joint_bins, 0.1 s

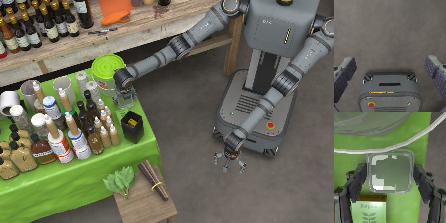R joints 49 36 48 9 -107 108, 526 -570 619, -17 -17 -97, -71 71 0, 75. L joints 60 -21 11 -11 -73 22, 605 -11 474, 0 0 -100, 0 -100 0, 106. Torso joints 414. Camera 1440 84 2056, -52 -25 -81, -40 92 -3

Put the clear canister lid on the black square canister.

131 128 128 127 125 125 167 128 128 128 128 128 128 255 128
